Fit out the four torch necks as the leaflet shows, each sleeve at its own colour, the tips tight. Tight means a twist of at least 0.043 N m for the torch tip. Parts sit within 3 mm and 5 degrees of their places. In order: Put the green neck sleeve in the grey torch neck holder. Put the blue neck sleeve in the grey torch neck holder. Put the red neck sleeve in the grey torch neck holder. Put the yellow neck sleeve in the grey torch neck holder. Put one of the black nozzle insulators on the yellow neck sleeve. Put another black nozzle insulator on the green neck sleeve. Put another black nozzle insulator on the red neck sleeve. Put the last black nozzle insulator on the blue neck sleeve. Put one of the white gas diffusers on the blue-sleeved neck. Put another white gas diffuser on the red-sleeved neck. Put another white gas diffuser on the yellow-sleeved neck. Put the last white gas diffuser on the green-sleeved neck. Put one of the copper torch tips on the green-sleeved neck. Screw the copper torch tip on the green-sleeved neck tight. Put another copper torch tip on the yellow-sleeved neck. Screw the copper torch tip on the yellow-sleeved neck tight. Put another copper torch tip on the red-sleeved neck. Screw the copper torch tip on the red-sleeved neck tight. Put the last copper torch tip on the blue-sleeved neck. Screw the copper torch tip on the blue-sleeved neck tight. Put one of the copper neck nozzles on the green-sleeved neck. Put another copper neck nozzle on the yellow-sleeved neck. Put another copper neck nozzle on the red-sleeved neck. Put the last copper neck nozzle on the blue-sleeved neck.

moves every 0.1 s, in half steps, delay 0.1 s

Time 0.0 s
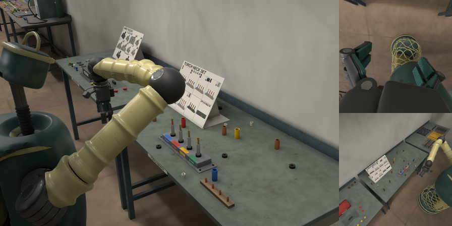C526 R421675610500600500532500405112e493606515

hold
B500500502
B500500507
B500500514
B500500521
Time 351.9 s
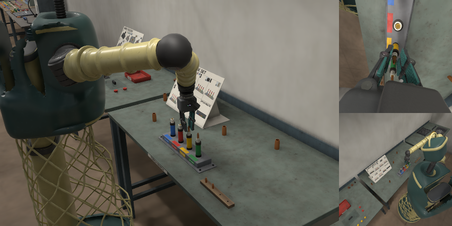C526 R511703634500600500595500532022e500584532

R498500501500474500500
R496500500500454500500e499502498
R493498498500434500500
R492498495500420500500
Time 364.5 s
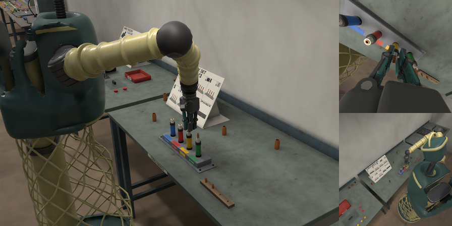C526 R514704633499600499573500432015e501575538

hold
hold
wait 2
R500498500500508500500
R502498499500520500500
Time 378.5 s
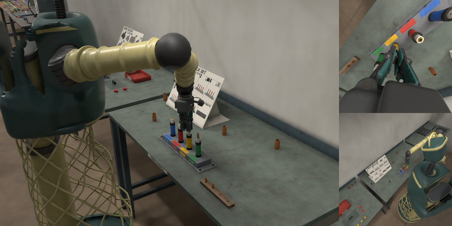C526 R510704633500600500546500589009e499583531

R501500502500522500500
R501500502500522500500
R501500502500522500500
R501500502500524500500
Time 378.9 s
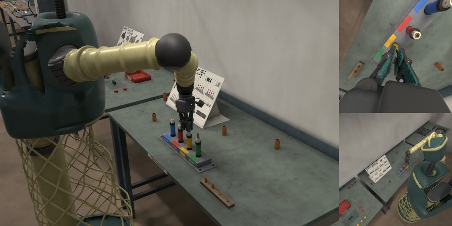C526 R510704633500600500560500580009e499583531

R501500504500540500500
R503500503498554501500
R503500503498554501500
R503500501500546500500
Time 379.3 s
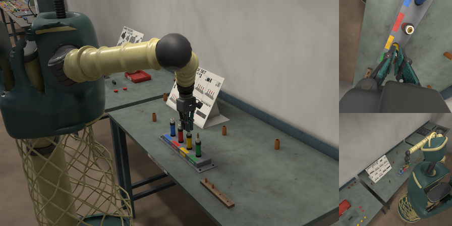C526 R511704634500600499581500559009e500583532

R503500501500530500500
R500500500500514500500
R500500500500508500500
R500500500500508500500
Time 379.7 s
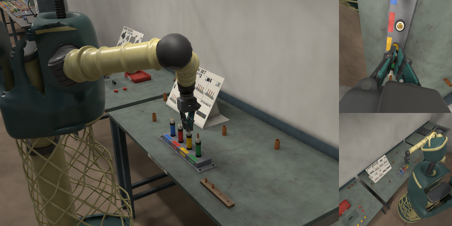C526 R511704634500600500593500538009e500584532

R500500500500508500500
R500500500500506500500e500508496
R500500500500504500500
hold
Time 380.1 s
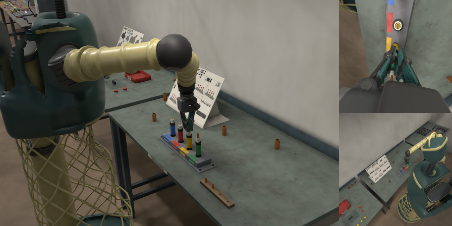C526 R512704634500600500595500532008e500584532

hold
R498500501500500500514
hold
hold
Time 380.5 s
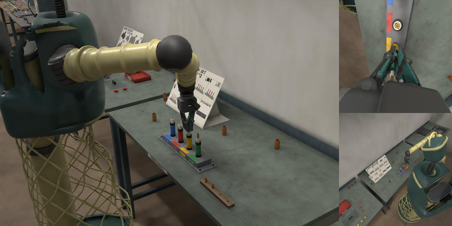C526 R512704634500600500595500531013e500585531

hold
R501498502500498500500
R500498500500486500500
R497500499500472500500
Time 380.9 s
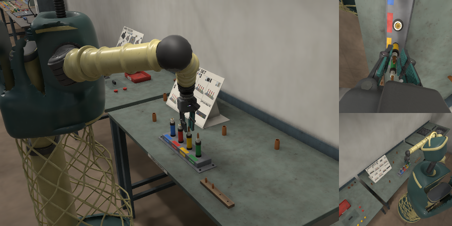C526 R512704634500600500595500532023e500585531

R496500500500456500500
R495498498500442500500
R495498498500430500500
R494500496500422500503e497496497
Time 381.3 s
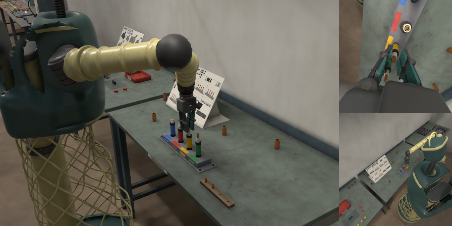C526 R511704634500600500580500561023e500583531

R494500496500426500500
R496500495500436500495
R497500497500456500500
R497500499500474500489
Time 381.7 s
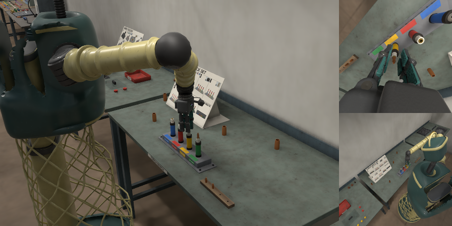C526 R510704632500600500536500593026e499582531

R499498498500482500500
R499498498500488500486
R500500500500494500500
hold
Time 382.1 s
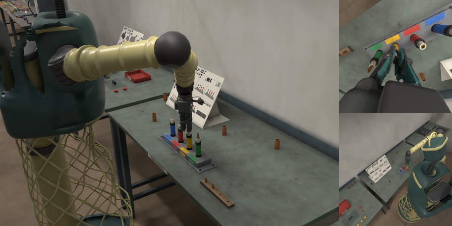C526 R510704632500600500521500598009e499582531

hold
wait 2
R498500501500504500500
R498500501500508500500
R499500503498514501500
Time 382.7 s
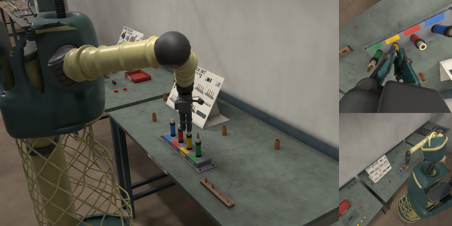C526 R510704632500600500521500598008e499582531

R499500503498518501500
R501500502500520500500
R501500502500522500500e498510494
R501500502500522500500
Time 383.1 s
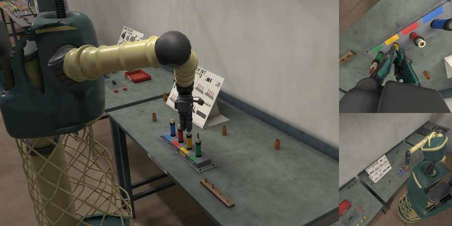C526 R510704633500600500533500594008e499582531

R501500502500522500500
R501500502500524500500
R501500502500522500500
R501500502500516500500
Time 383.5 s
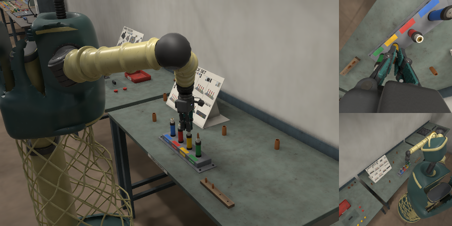C526 R510704633500600500549500587009e499583531

R500500500500512500500
R500500500500508500500
R498500501500508500500
R498500501500508500500
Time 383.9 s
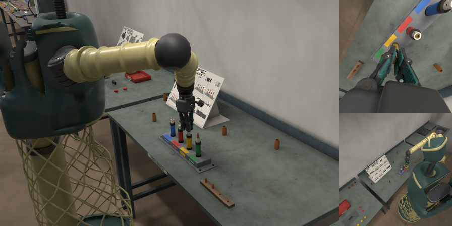C526 R510704633500600500557500582008e499583531

R498500501500508500500
R500500500498512501500
R501500502498516501500
hold
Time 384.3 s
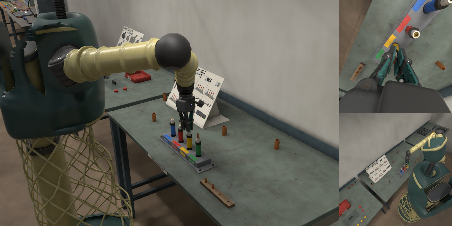C526 R510704633500600500563500578009e499583531

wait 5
R500502500
hold
hold
R500500500
R499498498
hold
R500496500
R500494500
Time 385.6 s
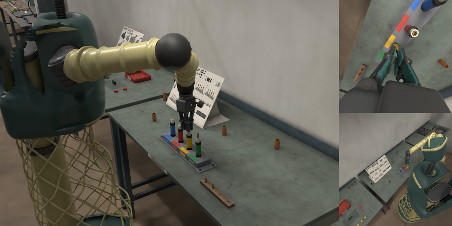C526 R510704633499600500566501575008e499583531

hold
R500492500
R499490498
hold
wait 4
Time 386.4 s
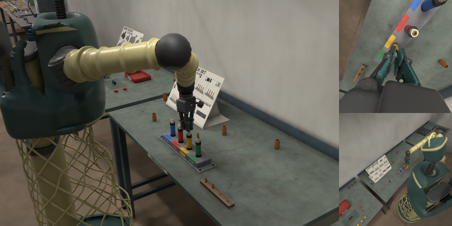C526 R510704633499600500566500575009e499583531

R498498501500500500500
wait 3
R500500500
hold
hold
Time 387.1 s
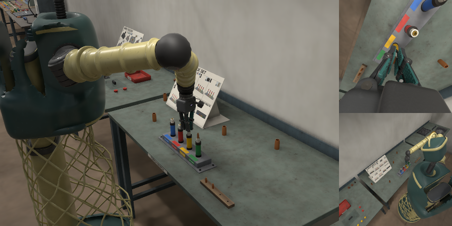C526 R510704633499600500566500575008e499583531

hold
R500500500500500500517
hold
hold
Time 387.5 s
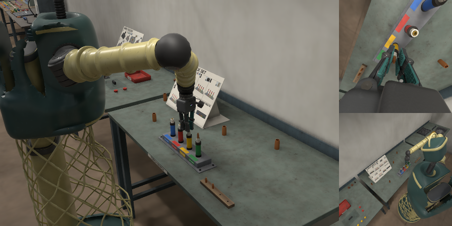C526 R510704633499600500566500575026e499583531

hold
R499498503
hold
hold
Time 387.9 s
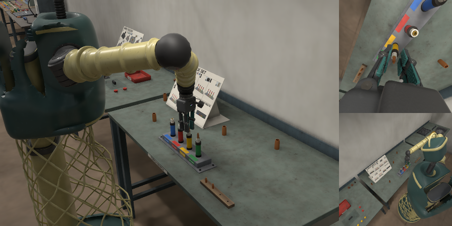C526 R510703633499600500566500575026e499583531

R500498500
R500488500
R498476501499502498500
R498470501
R500470500
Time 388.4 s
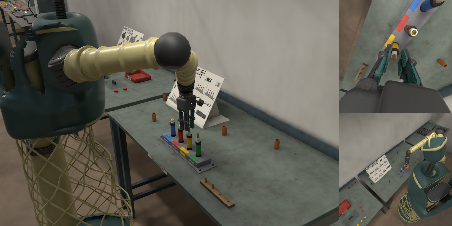C526 R510701633500600500566500575026e498582531

R503468497498496501500
R507466489498492501500
R512474474500482500500
R515488460500470500500
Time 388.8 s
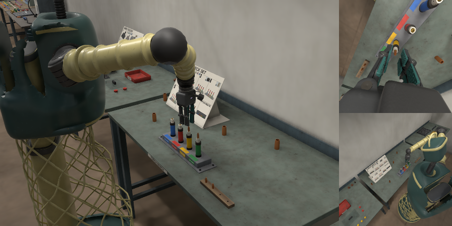C526 R511694632500600499564501577026e495578528

R519496453500464500500
R520500450500464500500
R519500453500464500500
R517498453500464500500e470516460
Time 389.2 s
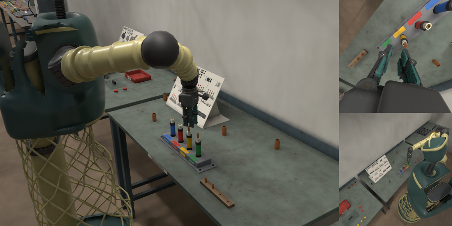C526 R515692622500600500543500590026e489578519

R519500453498464501500
R521500452498464501500
R521500452500464500500
R519500453500464500500
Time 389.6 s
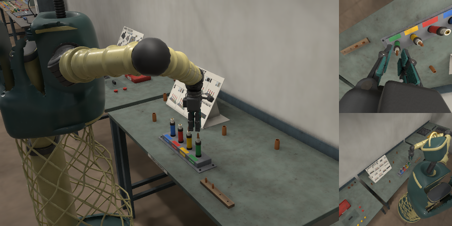C526 R519692611499600500516500599026e482581511

R516500451499464498500
R516500451499464498500
R516504451500466500500
R516506451498466501500e468520471
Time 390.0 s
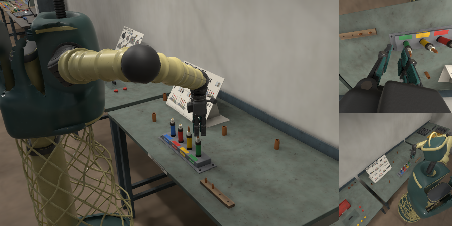C526 R523692600500600500488500599026e475584503

R514510450498464501500
R509514450500464500500
R509514450500464500500
R508516452500464500500
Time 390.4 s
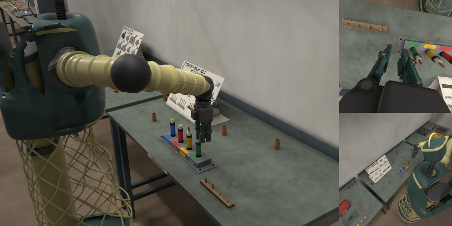C526 R527695589500600500461500592026e467588496

R510516453499464498500
R510516452497464499500
R507516450498464501500
R508516452500464500500
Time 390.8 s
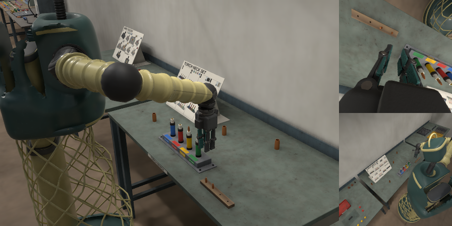C526 R529699578500600500437500578026e461592491

R508516452500464500500
R507518455500464500500
R509520456500466500500
R510524458497464499500
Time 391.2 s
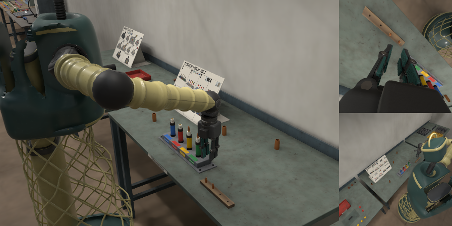C526 R531703567499600500418499557026e455596487

R507532461497464499500
R505538466500466500500
R502540478500466500500
R503540484500468500500
